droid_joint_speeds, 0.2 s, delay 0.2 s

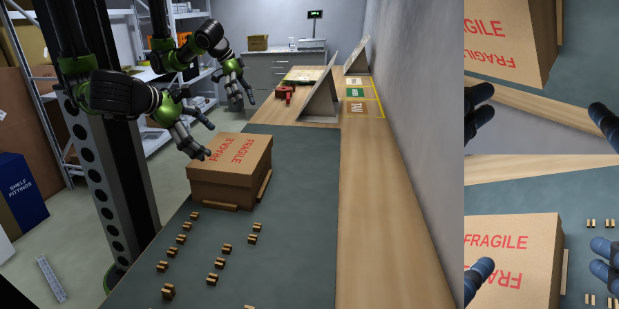R joints 36 -9 113 70 -110 54, 457 -269 227, 59 33 -74, 21 -94 -25, 88, tips 0 -53 145, 12 52 146, -12 52 147. L joints -30 -11 125 -29 -95 -63, 455 51 231, 46 -39 -80, 19 92 -34, 87, tips 0 53 146, 12 -52 146, -12 -52 147. Torso joints 812. Base. Camera 742 -832 496, -33 83 -45, 94 33 -7

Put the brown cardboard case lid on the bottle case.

done
